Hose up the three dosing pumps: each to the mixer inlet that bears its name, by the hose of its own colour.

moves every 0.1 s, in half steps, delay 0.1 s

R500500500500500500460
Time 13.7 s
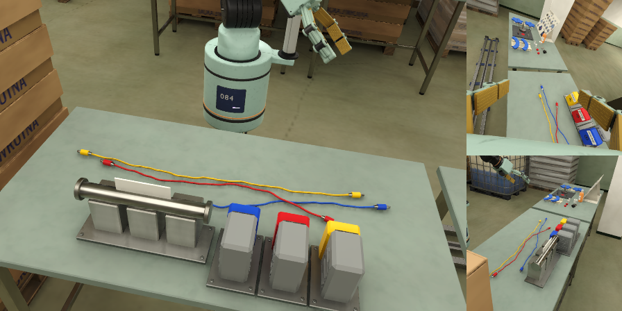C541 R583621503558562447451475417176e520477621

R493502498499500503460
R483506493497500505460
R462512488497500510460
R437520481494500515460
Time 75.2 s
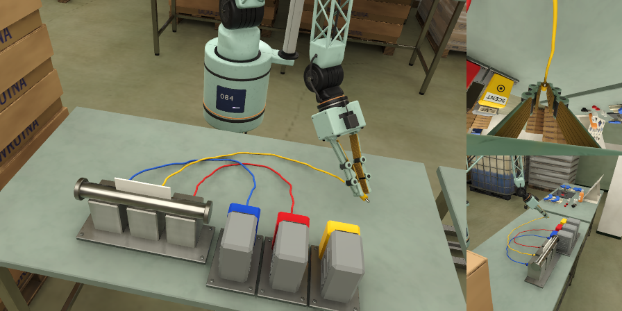C541 R602694447533569435590499544016e563522529

R451492468499542503500
R453494467499542504500
R456498464499542504500
R462504458497542503500
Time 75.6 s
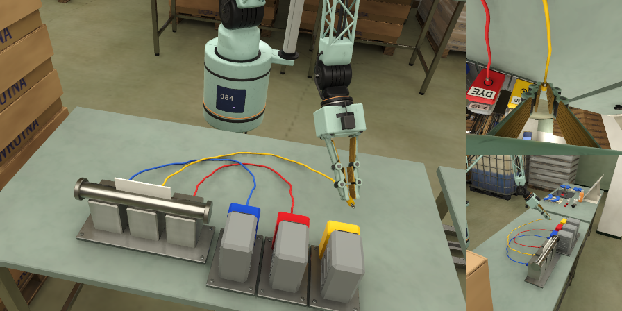C541 R592693440513569429599498516016e566521531

R469514453499540503500
R480522454499536503500
R490520465499526503500
R494514477497516503500
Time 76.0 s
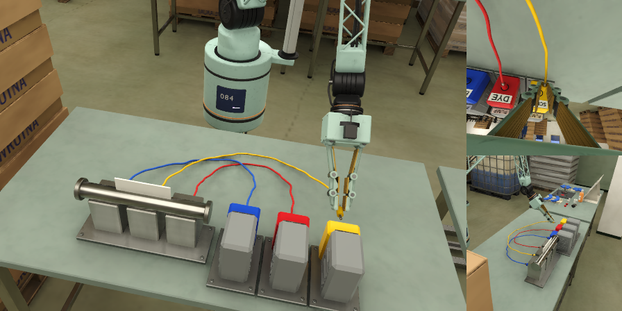C541 R585695431492570429599499488016e572526528

R498506488
R501502496
R500498500500500500500
R500500500
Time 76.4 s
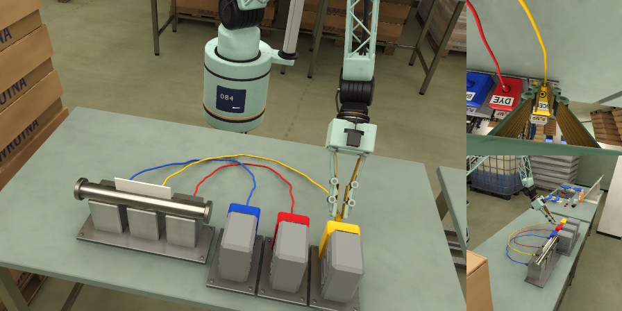C541 R585697427486569428598500481016e575529526

hold
R501500497
R497498486
R494500475
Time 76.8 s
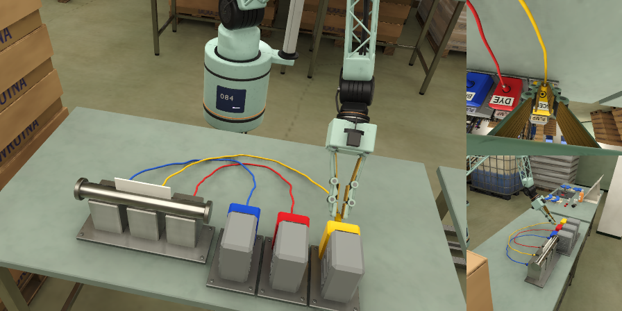C541 R585697427486569429598500481016e575529526

R492500465502500499500
R492500465
R493500473
R496500482
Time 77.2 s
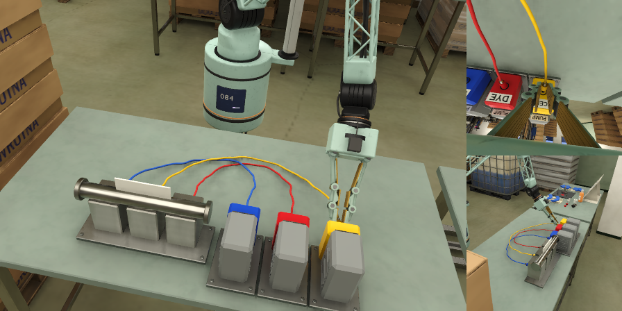C541 R583697421486570429598501481016e573531524

R497498486
R497500484
R497500480496500499500
R496500476
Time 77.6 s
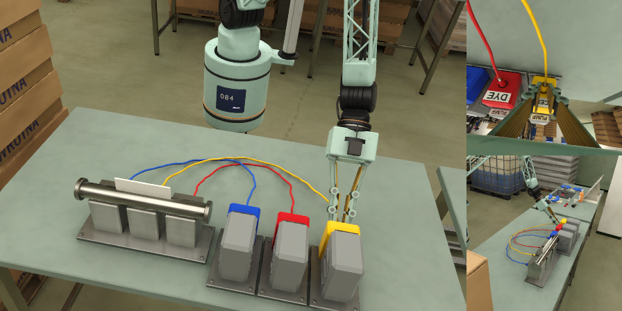C541 R583697418486570430598500481016e572531523

R495498472
R494498464496500501500
R495500466
hold
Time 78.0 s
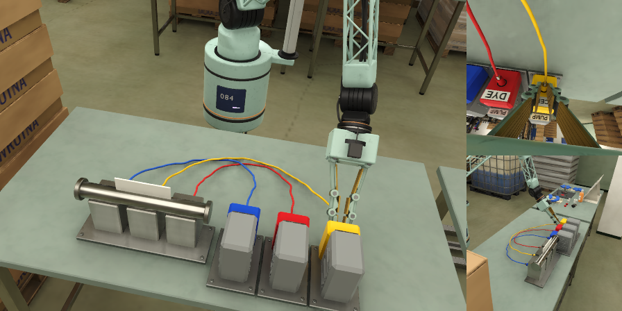C541 R582697416486570430598500481016e571532522

R496500476
R499500485494500500500
R501500496
R501500502497500499500
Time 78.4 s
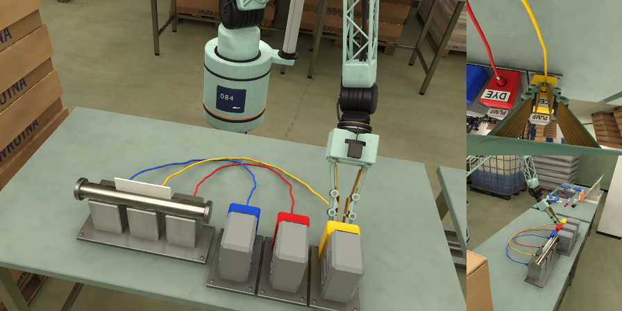C541 R582697416486570430598500481016e571532522

R501498502
hold
hold
R501500502498500501522
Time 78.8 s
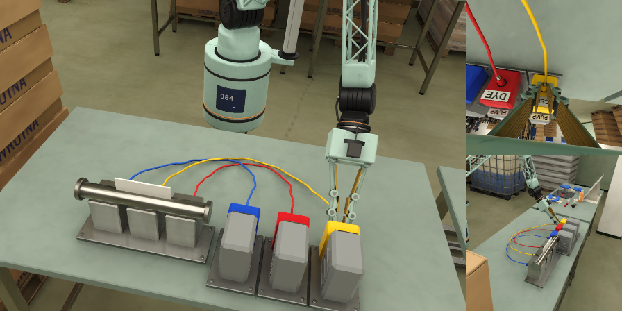C541 R582697416487570430598500481016e571532522

R500500500
hold
hold
R501498502
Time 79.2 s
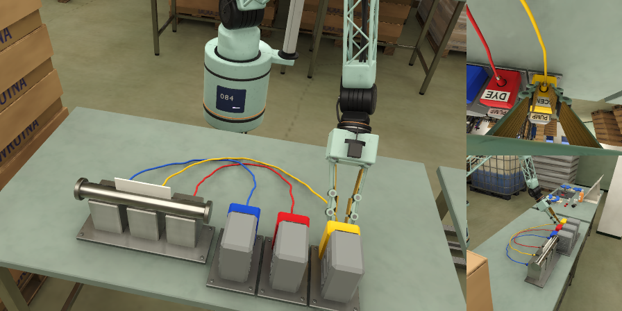C541 R582697416486569429598500481034e572532522

R499496504
R501492508
R503484514
R506468530
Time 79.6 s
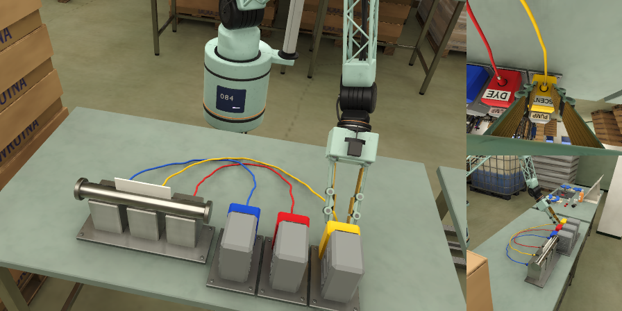C541 R582696417486569429598500481038e571531523

R508452544
R512438555
R513434563503500501500
R513432570
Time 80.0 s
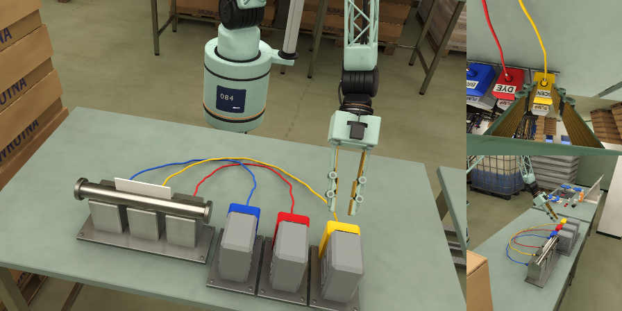C541 R584686425487569429598499481038e571522532

R516432571
R513442563
R510450554
R508466537
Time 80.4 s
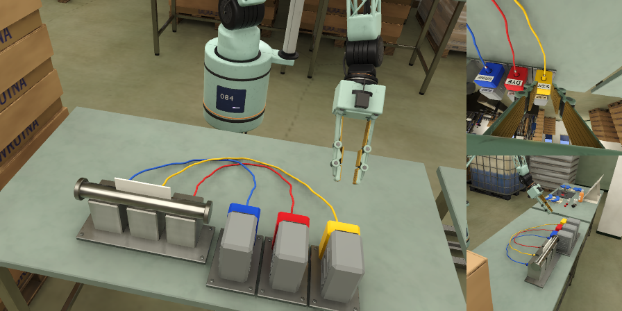C541 R587672440487569429598500482038e569510548

R506480523
R503492509
hold
hold
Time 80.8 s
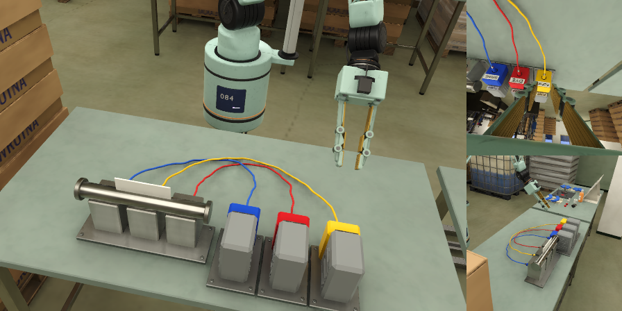C541 R588667446487569429598500482038e568505554

hold
hold
hold
hold
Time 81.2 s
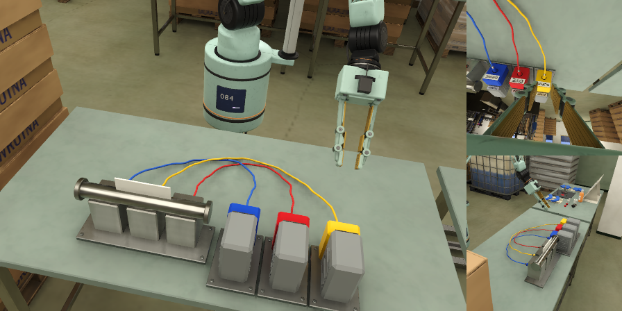C541 R588667446486570429598500481038e568505554

hold
hold
hold
hold
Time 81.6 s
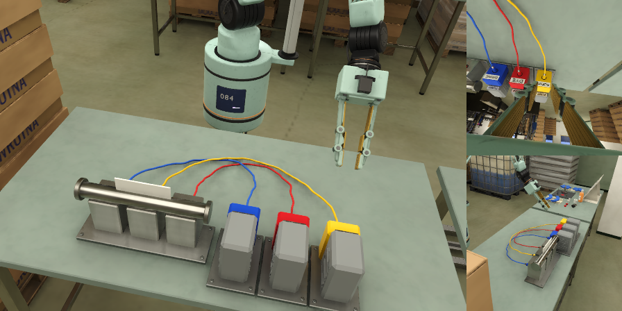C541 R588667446486570429598500481038e568505554

hold
hold
hold
hold
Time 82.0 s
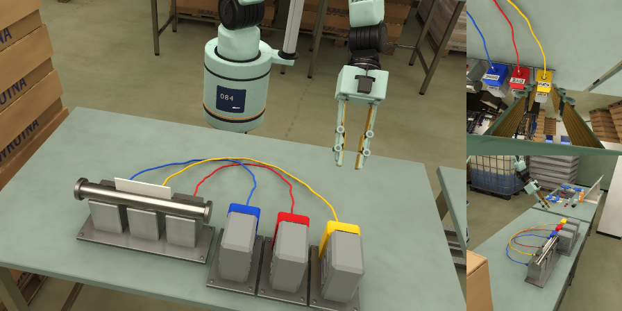C541 R588667446486570429598500481038e568505554

done
